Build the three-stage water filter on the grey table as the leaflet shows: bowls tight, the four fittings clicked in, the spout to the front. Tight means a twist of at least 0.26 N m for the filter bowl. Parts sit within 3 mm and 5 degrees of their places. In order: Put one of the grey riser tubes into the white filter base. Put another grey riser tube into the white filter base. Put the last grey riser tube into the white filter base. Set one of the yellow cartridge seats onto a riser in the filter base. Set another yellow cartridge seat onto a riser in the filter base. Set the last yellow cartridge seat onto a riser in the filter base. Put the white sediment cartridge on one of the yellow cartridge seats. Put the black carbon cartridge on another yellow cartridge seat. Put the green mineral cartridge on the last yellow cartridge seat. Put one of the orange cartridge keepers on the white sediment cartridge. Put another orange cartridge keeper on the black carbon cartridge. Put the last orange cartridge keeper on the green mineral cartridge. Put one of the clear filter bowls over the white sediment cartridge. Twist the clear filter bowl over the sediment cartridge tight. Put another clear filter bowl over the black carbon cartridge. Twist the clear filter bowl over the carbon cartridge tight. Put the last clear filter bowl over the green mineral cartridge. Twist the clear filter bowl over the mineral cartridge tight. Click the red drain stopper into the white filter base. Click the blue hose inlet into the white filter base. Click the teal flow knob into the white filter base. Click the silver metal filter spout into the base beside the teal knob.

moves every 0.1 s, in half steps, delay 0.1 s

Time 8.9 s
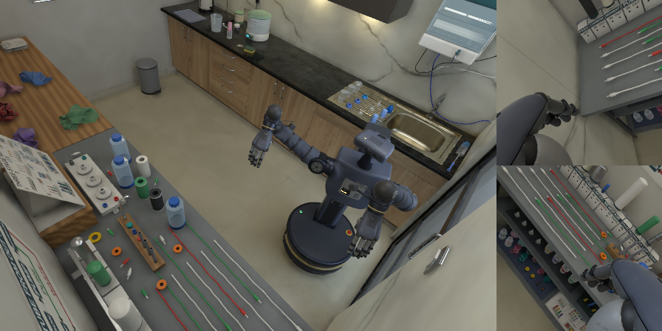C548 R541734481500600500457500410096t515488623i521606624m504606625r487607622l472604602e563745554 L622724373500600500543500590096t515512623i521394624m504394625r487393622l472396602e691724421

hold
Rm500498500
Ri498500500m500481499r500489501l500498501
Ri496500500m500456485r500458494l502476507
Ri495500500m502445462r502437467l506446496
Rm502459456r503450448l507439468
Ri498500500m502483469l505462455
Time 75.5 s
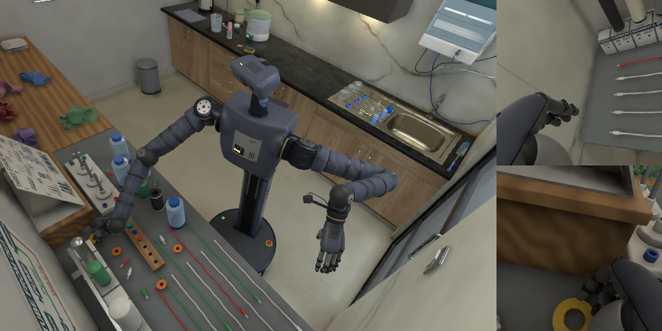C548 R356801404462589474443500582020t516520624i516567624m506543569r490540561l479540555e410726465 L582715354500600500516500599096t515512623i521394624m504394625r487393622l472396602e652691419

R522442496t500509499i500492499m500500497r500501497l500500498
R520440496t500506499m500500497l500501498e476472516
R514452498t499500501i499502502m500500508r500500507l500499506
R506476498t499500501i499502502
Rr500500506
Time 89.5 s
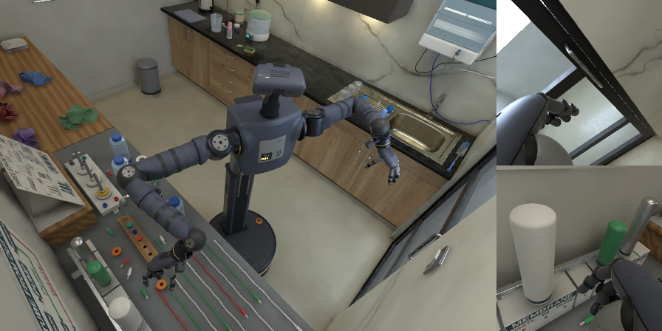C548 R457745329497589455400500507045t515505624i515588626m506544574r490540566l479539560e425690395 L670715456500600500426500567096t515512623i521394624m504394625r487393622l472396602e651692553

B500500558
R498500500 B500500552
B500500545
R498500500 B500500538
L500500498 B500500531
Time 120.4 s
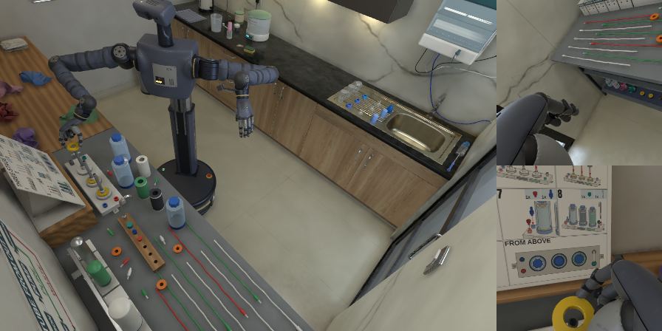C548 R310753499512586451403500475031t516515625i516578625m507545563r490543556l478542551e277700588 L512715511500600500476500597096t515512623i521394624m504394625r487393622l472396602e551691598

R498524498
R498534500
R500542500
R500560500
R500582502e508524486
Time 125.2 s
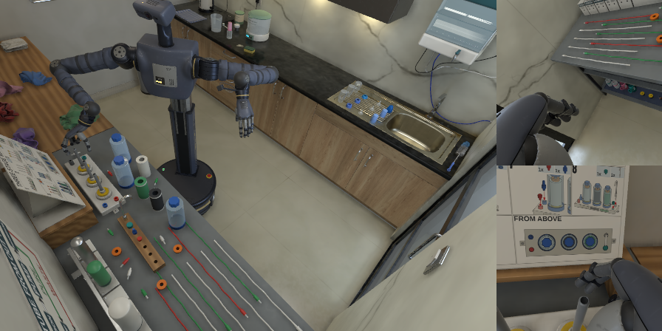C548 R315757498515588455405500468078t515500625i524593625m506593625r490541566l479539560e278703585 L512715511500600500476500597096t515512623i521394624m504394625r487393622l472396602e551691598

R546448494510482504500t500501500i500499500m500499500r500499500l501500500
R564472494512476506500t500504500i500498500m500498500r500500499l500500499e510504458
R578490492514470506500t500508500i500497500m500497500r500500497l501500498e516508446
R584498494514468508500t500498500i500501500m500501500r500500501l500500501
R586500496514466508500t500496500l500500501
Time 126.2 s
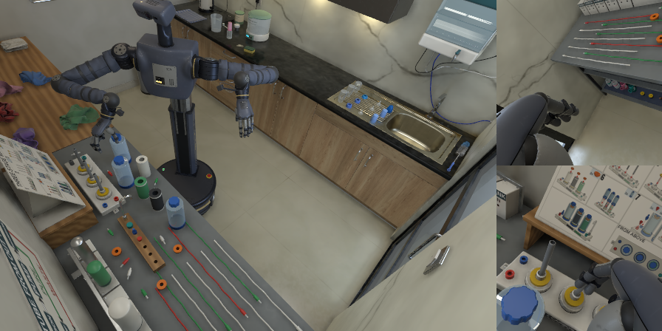C548 R358750499516598487437500422075t515501624i524592626m506592625r490540566l479539559e292709555 L512715511500600500476500597096t515512623i521394624m504394625r487393622l472396602e551691598

R584500508510466512500
R584502512508466514500
R582506514508468514500
R576518514506470514500e558506450
R566532514504474512500e550510462
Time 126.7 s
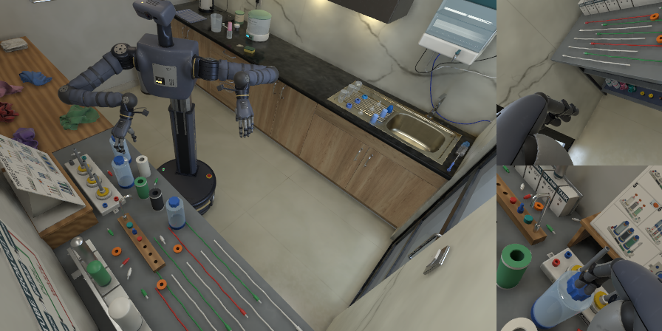C548 R382753503503600499467500406075t515501624i524592626m506592625r490540566l479539559e307711539 L512715510500600500476500597096t515512623i521394624m504394625r487393622l472396602e551691598

R546554510504482508500e538522480
R526570506502490504500e520532498
R510568504e508530508
R502558502
R498532500
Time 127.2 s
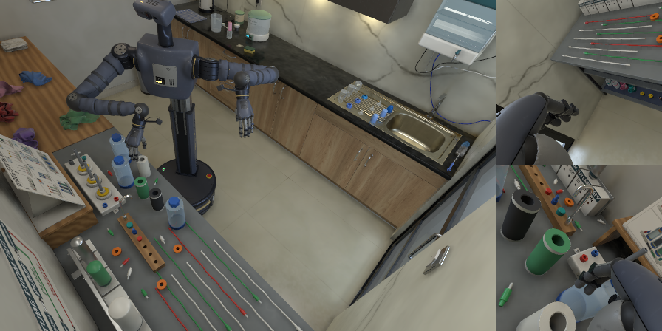C548 R387768504500600500473500404075t515501624i524592626m506592625r490540566l479539559e313718538 L512715510500600500476500597096t515512623i521394624m504394625r487393622l472396602e551691598

R500510500
R500500500
hold
R498502500
R498512500
R500524502500498500500
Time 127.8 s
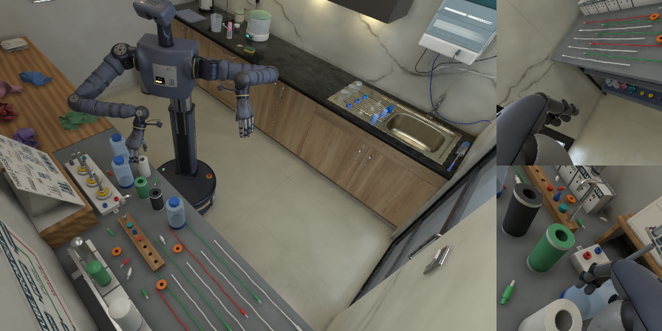C548 R387772504500600500473500404075t515501624i524592626m506592625r490540566l479539559e313720539 L512715511500600500476500597096t515512623i521394624m504394625r487393622l472396602e551691598

R502530502
R500532502
R500530500
R500528500
R500516500
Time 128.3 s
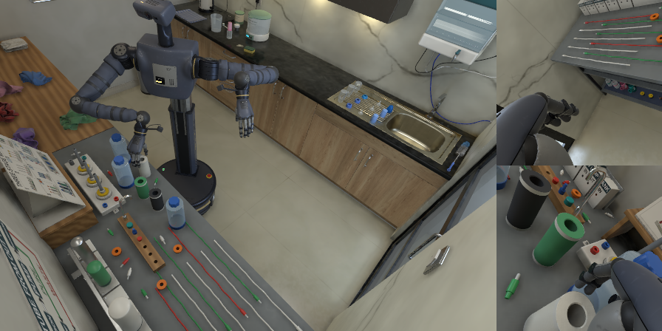C548 R387779504500600500474500404075t515501624i524592626m506592625r490540566l479539559e314723541 L512715511500600500476500597096t515512623i521394624m504394625r487393622l472396602e551691598

hold
hold
Rt500505500i500498500m500496500
Rt500506500i500497500m500495500
Rt500506500i500497500m500495500
Rt500505500i500497500m500495500
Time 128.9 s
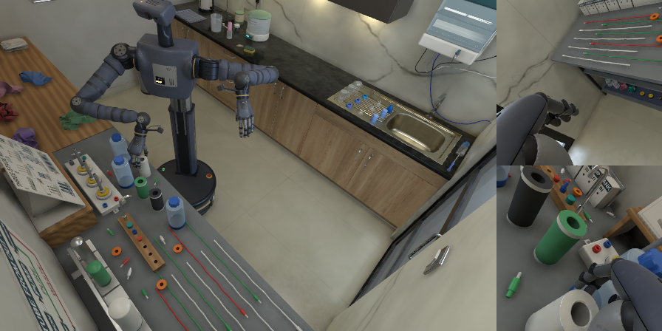C548 R387780504500600500474500404067t515507624i524589626m506587625r490540566l479539559e314724541 L512715511500600500476500597096t515512623i521394624m504394625r487393622l472396602e551691598

Rt500505500i500497500m500495500
Rt500505500i500497500m500495500
Rt500505500i500497500m500495500
Rt500504500i500496500m500495500
Rt500499500m501500500
Ri500496500
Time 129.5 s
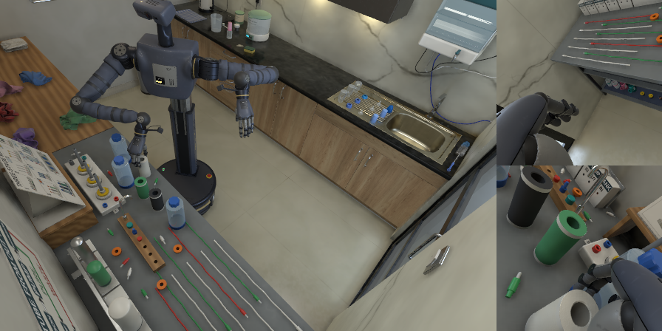C548 R387780504500600500474500404055t515512624i523584626m506581626r490540566l479539559e314724541 L512715511500600500476500597096t515512623i521394624m504394625r487393622l472396602e551691598

Ri500496500
Ri500496500
Ri500495500
Rt500504500i500499500m499498500
Rt500511499i500497499m499495499r500500498l500500499
Rt501518498i499494499m500492498r500500497l501500497
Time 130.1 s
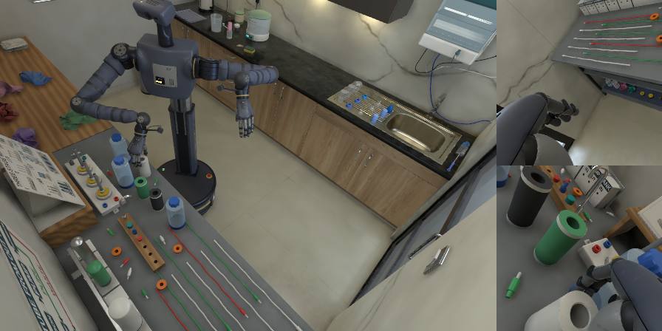C548 R387780504500600500474500404052t515512624i524580626m506580625r490540566l478539559e314724541 L512715511500600500476500597096t515512623i521394624m504394625r487393622l472396602e551691598

R500496500t501517498i499491499m500492498
R500480500t501518498i499490499m500490498r500500497l501501497
R500462500r500500497l501501497e496480490
R498448500r500500497e496472486
R498434500r500500497l500500498e496470486
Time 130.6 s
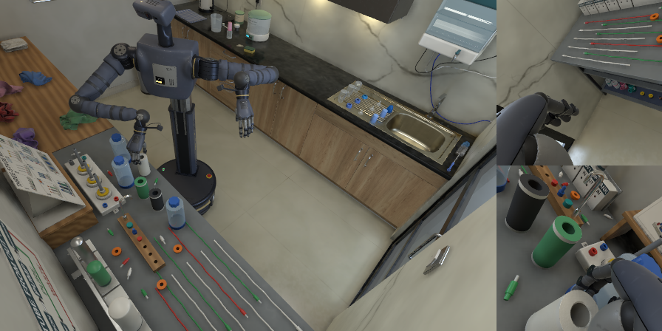C548 R387773504500600500474500404050t515514624i524579625m506579625r491540561l479540554e313720539 L512715511500600500476500597096t515512623i521394624m504394625r487393622l472396602e551692598

R498418496e496464484
R496406492r500501497l500500498e496456482
R492402488e494452484
R488400484e492450486
R484402480r499501499l500501499e490432486
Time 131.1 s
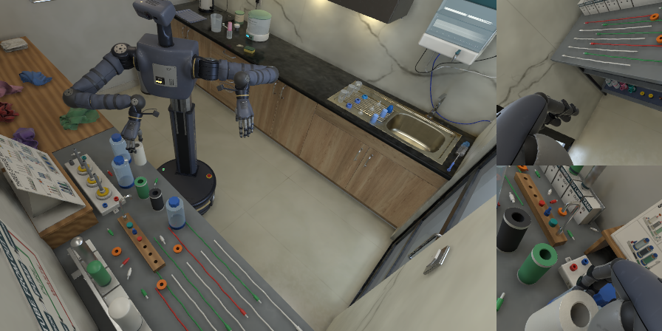C548 R385747502500600500474500404050t515514624i524579625m506579625r491541557l479540552e311708535 L512715510500600500476500597096t515512623i521394624m504394625r487393622l472396602e551691598

R482404476e488418488
R474414466e484430498
R466430456r500501499l500501499
R452454442
R442476430
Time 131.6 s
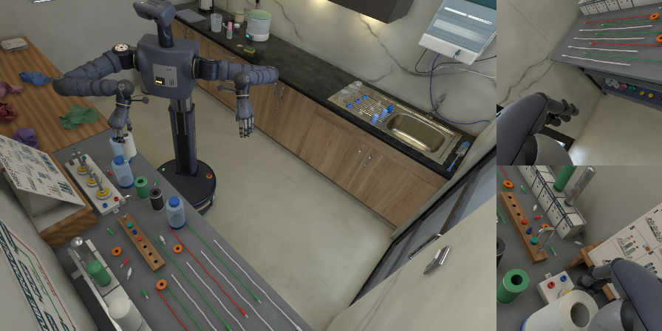C548 R377727491500600500474500403050t515514624i524579625m506579625r490542556l478542551e306693536 L512715511500600500476500597096t515512623i521394624m504394625r487393622l472396602e551692597

R434488426
R430494426
R430496426
R430496428
R432500436
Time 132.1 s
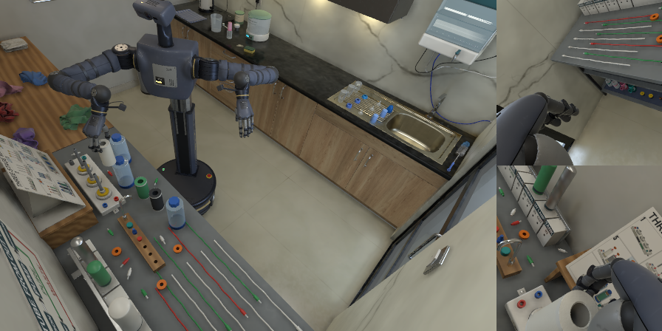C548 R358724470500600501474501403050t515514624i524579625m506579625r490542556l478542551e300692541 L512715511500600500476500597096t515512623i521394624m504394625r487393622l472396602e551692598

R438506444
R454518460
R472528476
R488520490
R496506498
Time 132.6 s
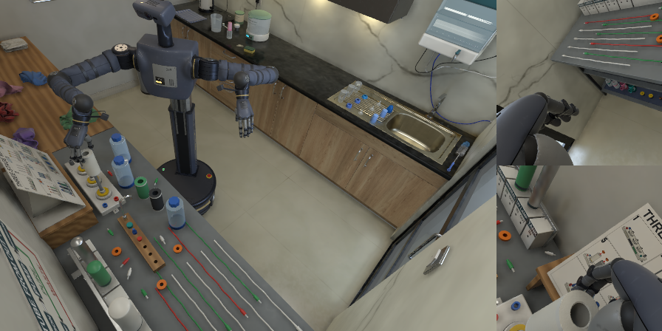C548 R347729460500600500474500403050t515514624i524579625m506579625r490542556l478542551e299694542 L512715510500600500476500597096t515512623i521394624m504394625r487393622l472396602e551692598

hold
hold
R502510500
R502522500
R502528502
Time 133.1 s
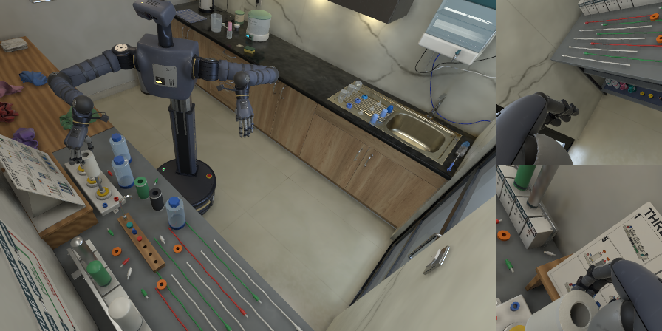C548 R347731460500600500474500404050t515514624i524579625m506579625r490542556l478542551e299696543 L512715511500600500476500597096t515512623i521394624m504394625r487393622l472396602e551692597

R500530502
R500548500
R500570500
R500582500
R500584500e504530506
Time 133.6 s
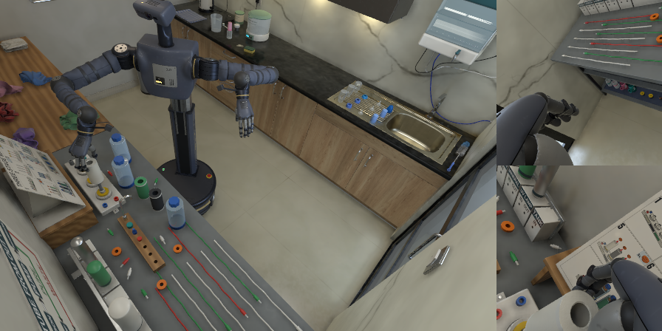C548 R347747460500600500474500404050t515514624i524579625m506579625r490542556l478542551e299703544 L512715511500600500476500597096t515512623i521394624m504394625r487393622l472396602e551692597

R500578502e504528506
R502564502e506528504
R502548502e504518502
R500532500
R500524500
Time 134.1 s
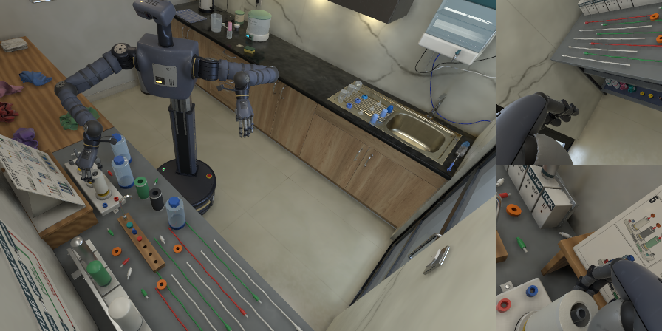C548 R348764460500600500474500404050t515514624i524579625m506579625r490542556l478542551e300709545 L512715511500600500476500597096t515512623i521394624m504394625r487393622l472396602e551691598

R500522500
R500512500
R500504502
hold
hold
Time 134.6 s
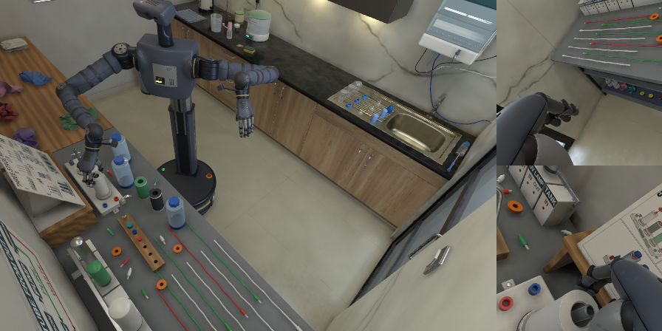C548 R348766460500600500474500404051t515513624i524579625m506580625r490543556l478542551e300710545 L512715511500600500476500597096t515512623i521394624m504394625r487393622l472396602e551691598

R500502500t500514498i499493499m500494499r500501500
Rt500505500i500498500m500498500
R500500500t500499500i500501500m500501500r500499500
R500496500t500498500i500502500m500502500r500499500
R500480502t500497500i500503500m500503500
R502462500t500496500i500504500m500504500
R512452498t500489500i500511500m500511500r500500503l501498502
R528450496t500491500m500509500r500499503l500498505
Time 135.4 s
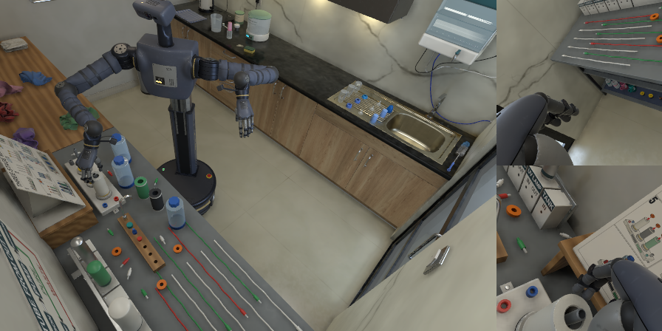C548 R349757460500600500474500404069t515504625i524588626m506589626r490542558l479540552e300708544 L512715511500600500476500597096t515512623i521394624m504394625r487393622l472396602e551691598

R554464492500496500500r500499507
R576484490500494500500
R592496486500494500500l500501503e554498454
R600500486500492500500r500500502
R602502486500492500500r500500502l500500502
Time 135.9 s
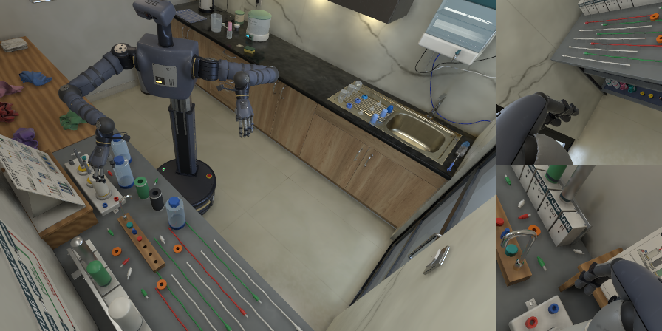C548 R373754457500600500480500402076t515501624i524592626m506592625r490541564l478540557e312707534 L512715510500600500476500597096t515512623i521394624m504394625r487393622l472396602e551691598

R602500486500492500500
R602500486500492500500r500500502l501500501
R602502486500494500500l501500501e580498464
R600512486500494500500e582500470
R598524488498492500500l500499501e582508478
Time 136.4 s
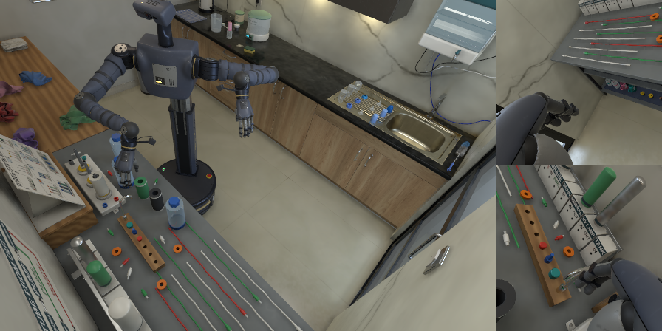C548 R401756453500600501486501401076t515501624i524592626m506592625r490541566l479540559e334708524 L512715510500600500476500597096t515512623i521394624m504394625r487393622l472396602e551691598

R588544490498492500500e578518486
R572556490500494500500
R548558494
R526550498
R510528498
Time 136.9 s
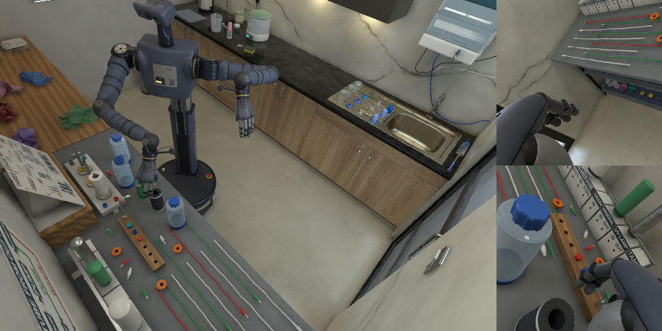C548 R415769451499600501490501401076t515501624i524592626m506592625r490541566l478539559e351714522 L512715510500600500476500597096t515512623i521394624m504394625r487393622l472396602e551692598

R502508500498498498500
hold
hold
R498512500
R498526500
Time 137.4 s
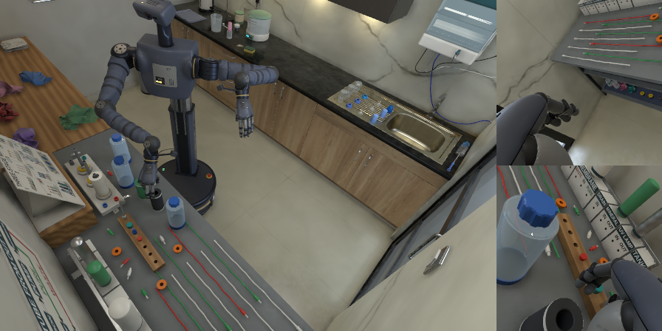C548 R415772451500600500491500400076t515501624i524592626m506592625r490541566l478539559e351715523 L512715511500600500476500597096t515512623i521394624m504394625r487393622l472396602e551692598

R500530500
R500530500
R498530500
R498528500
R500516500
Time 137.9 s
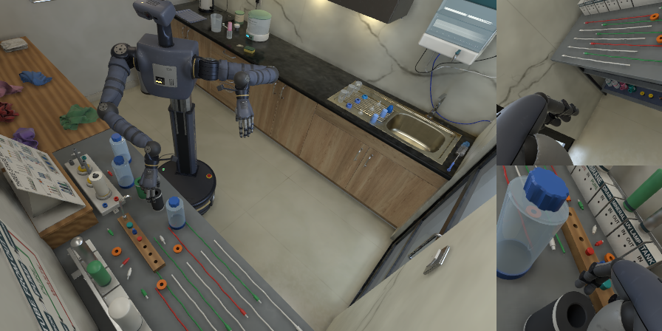C548 R415779451500600500491500400076t515501624i524592626m506592625r490541566l478539559e353719524 L512715511500600500476500597096t515512623i521394624m504394625r487393622l472396602e551692598

hold
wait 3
Rt500504500i500496500m500496500
Rt500505500m500495500
R498500502i500496500m500495500
Rt500504500i500495500m500495500
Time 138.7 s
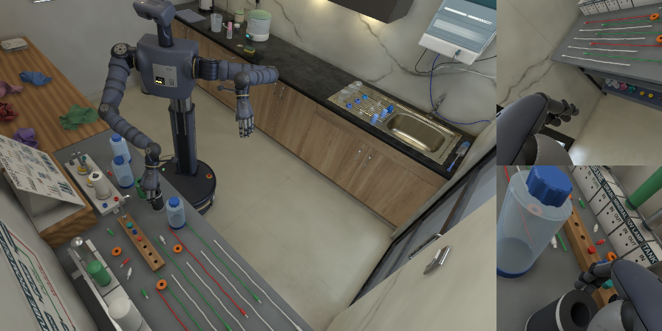C548 R416780451500600500491500400069t515505624i524588625m506588625r490541566l478539559e353719525 L512715510500600500476500597096t515512623i521394624m504394625r487393622l472396602e551692598

Rt500504500m500495500
R500500500t500504500i500495500m500495500
Rt500504500i500495500m500495500
Rt500504500i500495500m500495500
R500500500t500504500i500495500m500499500
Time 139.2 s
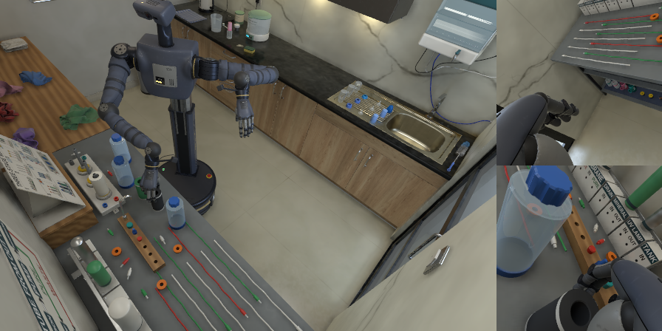C548 R415780451500600500491500400056t515510624i524581625m506581625r490541566l478539559e353719525 L512715510500600500476500597096t515512623i521394624m504394625r487393622l472396602e551692598

Rt500504500i500495500m500501500
Rt500501500i500499500m500499500
Rt500507499i500497499m500495499r500500498l500500499
Rt501514498i499494499m500492498r500500497l501500497
Rt501518498i499491499m500491498
R500496500r500500497l501501497
R500478500t501518498i499490499m500490498r500500497e496484494
R498456500l500500498e488474490
